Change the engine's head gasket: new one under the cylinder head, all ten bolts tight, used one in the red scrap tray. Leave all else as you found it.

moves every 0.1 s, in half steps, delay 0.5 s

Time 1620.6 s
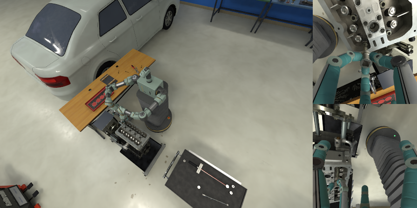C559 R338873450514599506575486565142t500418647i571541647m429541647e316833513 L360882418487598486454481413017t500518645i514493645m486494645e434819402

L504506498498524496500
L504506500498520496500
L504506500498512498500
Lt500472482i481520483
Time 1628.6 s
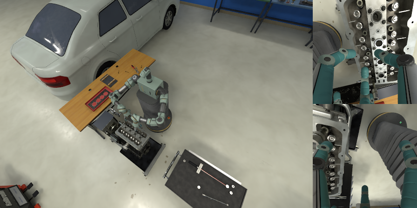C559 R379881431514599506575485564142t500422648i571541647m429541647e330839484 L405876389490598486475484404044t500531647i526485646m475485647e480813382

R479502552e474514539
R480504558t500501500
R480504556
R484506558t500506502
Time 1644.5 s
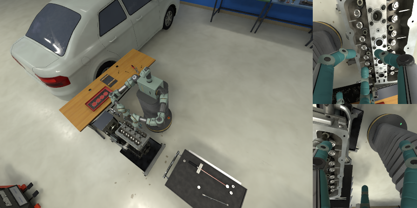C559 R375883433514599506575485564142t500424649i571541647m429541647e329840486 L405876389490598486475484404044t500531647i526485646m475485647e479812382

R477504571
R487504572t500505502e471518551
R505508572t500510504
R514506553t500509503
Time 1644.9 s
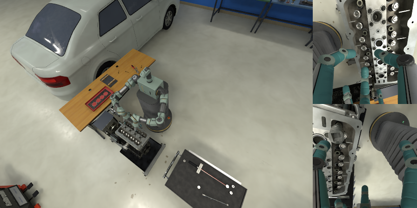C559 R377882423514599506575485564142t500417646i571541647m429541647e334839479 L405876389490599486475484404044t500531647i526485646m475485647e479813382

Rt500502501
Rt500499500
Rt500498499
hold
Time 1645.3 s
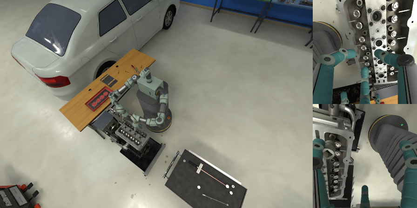C559 R372883433513599505575486565142t500412644i571541647m429541647e328840488 L405876389490599486475484404044t500531647i526485646m475485647e479812382

R502496498
R507494473
R512492446
R519490432
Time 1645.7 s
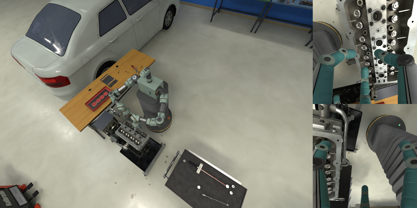C559 R374884439514599506575486565142t500419647i571541647m429541647e326842492 L405876389490598486475484404044t500531647i526485646m475485647e479812382

R521490433
R515490430
R499490432t500486496
R483496476t500485495
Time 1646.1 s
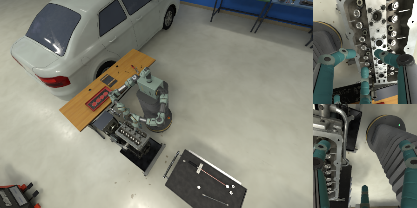C559 R374884438514599506575486565142t500418646i571541647m429541647e327841491 L405876389490599486475484404044t500531647i526485646m475485647e479812382

R481500528t500495498
R477502565t500501500
R477502573t500503501
R490506573e471518551
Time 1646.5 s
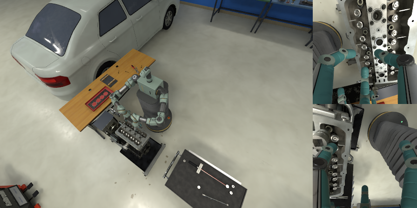C559 R378882426514599506575486564142t500424649i571541647m429541647e334839479 L405876390490598486475484404044t500531647i526485646m475485647e479813382

R507508568t500510505
R519504524t500510505
R519496472t500504502
R522492439t500500499
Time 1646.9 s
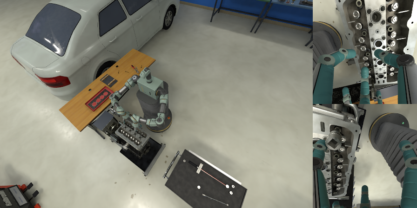C559 R374882427514599506575486565142t500414645i571541647m429541647e331839483 L405877388490599486475484404044t500531647i526485646m475485647e479812382

R523490433t500498499
R515488432t500492497
R497488434t500485495
R483494476t500486495
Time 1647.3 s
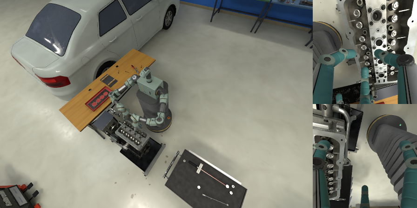C559 R374884437514599505575486565142t500419647i571541647m429541647e327841490 L405876389490598486475484404044t500531647i526485646m475485647e479812382

R481500528t500496498
R477504565t500501501e467516550
R475504573t500503501
R489504571
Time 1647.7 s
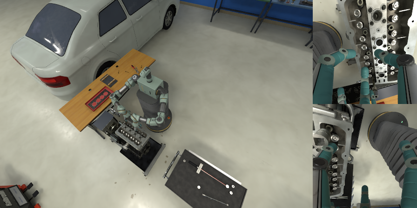C559 R378882428514599506575485564142t500428650i571541647m429541647e333840481 L405876390490598486475484405044t500531647i526485646m475485647e479812382

R507508566t500509504
R518504522t500508503
R519496472t500502501
R520492440
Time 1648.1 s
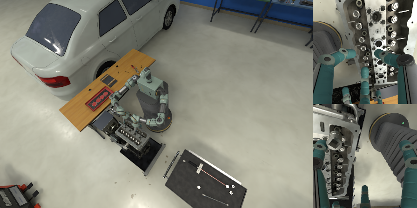C559 R374883428513599505575486565142t500412644i571541647m429541647e330840485 L405876389490599486475484404044t500531647i526485646m475485647e479812382

R521490435t500498499
R513490432t500493497
R499488432t500486495
R483494474t500485495e511502487
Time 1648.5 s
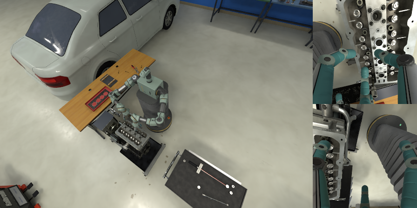C559 R374884437514599505575486565142t500419647i571541647m429541647e327841490 L405876389490598486475484404044t500531647i526485646m475485647e479812382

R481500526t500495498e486514524
R477504565t500501500
R475504573t500503501
R490506573t500505502
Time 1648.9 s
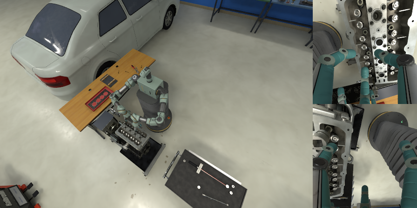C559 R378883428514599506575485564141t500428650i571541647m429541647e332840481 L405876390490598486475484405044t500531647i526485646m475485647e479813382

R507508568t500510505
R521502524t500510504
R519496472t500503501
R522492437t500499500
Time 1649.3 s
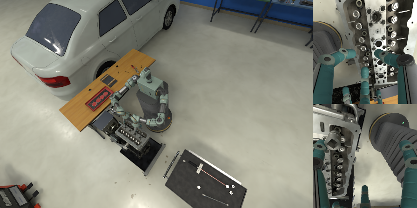C559 R374883427514599506575486565142t500414645i571541647m429541647e332841483 L405877389490599486475484404044t500531647i526485646m475485647e479812382

R521492433t500498499
R513488432t500492497
R497488434t500485495
R483494476t500485495
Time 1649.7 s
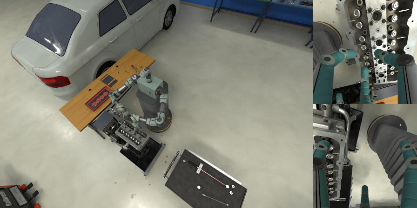C559 R374884437514599505575486565142t500420647i571541647m429541647e328841488 L405876389490598486475484405044t500531647i526485646m475485647e479812382

R481500528t500496498e484510524
R477502565t500502500e467516550
R477502573
R489504571
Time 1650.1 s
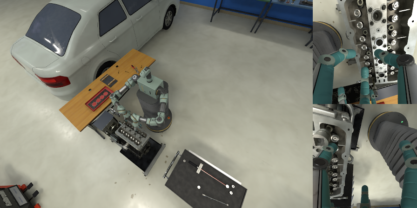C559 R378883428514599506575485564141t500428650i571541647m429541647e333840481 L405876390490598486475484405044t500531647i526485646m475485647e479812382

R507510566t500508504
R519504524t500508504
R519496472t500502501
R520490440
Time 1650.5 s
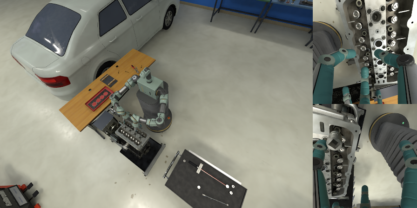C559 R374883427514599506575486565142t500415645i571541647m429541647e331840483 L405877389490599486475484404044t500531647i526485646m475485647e479812382

R521490433
R513490432t500493498
R499490432t500486495
R483496474t500485495
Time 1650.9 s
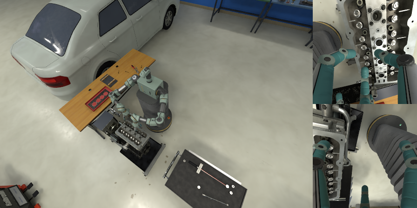C559 R374884437514599505575486565142t500419647i571541647m429541647e327842490 L405876389490598486475484404044t500531647i526485646m475485647e479812382

R481500526t500495498e486510522
R477502565t500501500e467516550
R477502573
R490504573t500505502
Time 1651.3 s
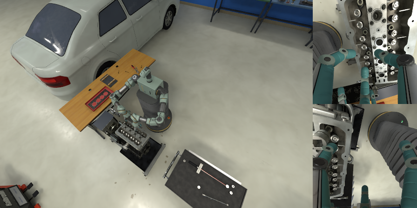C559 R378883428514599506575485564141t500428650i571541647m429541647e333840481 L405876390490598486475484405044t500531647i526485646m475485647e479812382

R505510572t500510505
R514508553t500511505
Rt500504501
R505498506t500499500
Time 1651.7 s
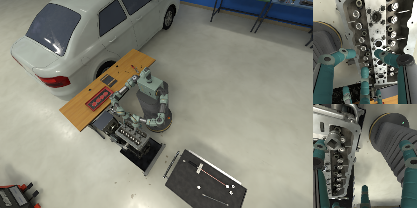C559 R374883427514599506575486565142t500413645i571541647m429541647e332841483 L405877389490599486475484404044t500531647i526485646m475485647e479812382

Rt500497499
Rt500498499
R502496498
R505494475
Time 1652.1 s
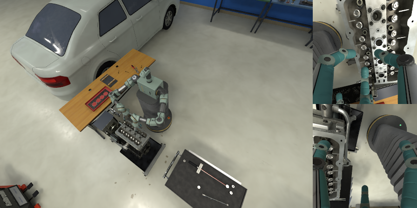C559 R374885439514599505575486565142t500420648i571541647m429541647e326842492 L405876389490598486475484404044t500531647i526485646m475485647e479812382

R513490450
R519490436
R521490435
R515488430t500493498
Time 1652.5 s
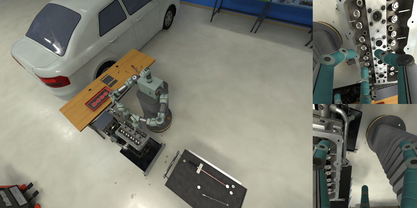C559 R374885439514599506575486565142t500418647i571541647m429541647e326842491 L405876389490599486475484404044t500531647i526485646m475485647e479812382

R499490432t500486496e535500454
R483496474t500485495e511506489
R481502528t500495498
R477502565t500501500
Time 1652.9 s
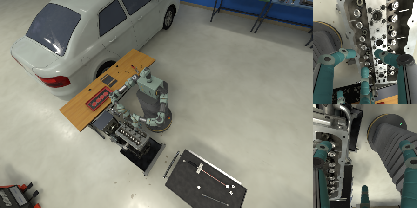C559 R375884433514599506576485564142t500424649i571541647m429541647e329841486 L405876389490598486475484405044t500531647i526485646m475485647e479812382

R477502573
R489504571t500503501
R507510566t500509504
R518504522t500508503
